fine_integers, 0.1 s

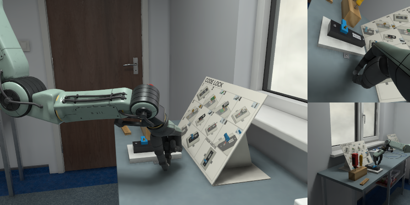R 558 -229 34, 9 -11 -99, 79 61 1, 4, tips 19 40 148, 22 71 150, 8 54 78, -14 50 69. Base. Camera 193 -800 398, 47 85 -24, 87 -49 -1
55798,-22855,3377,13257,27017,-800,360,1890,3954,14838,2152,7082,15041,845,5366,7833,-1353,5030,6934,0,0,0

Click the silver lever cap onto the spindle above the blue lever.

55877,-22927,3383,15098,27466,129,0,1956,4592,14665,2227,6524,14863,840,5318,7852,-1349,4991,6968,4,0,-6
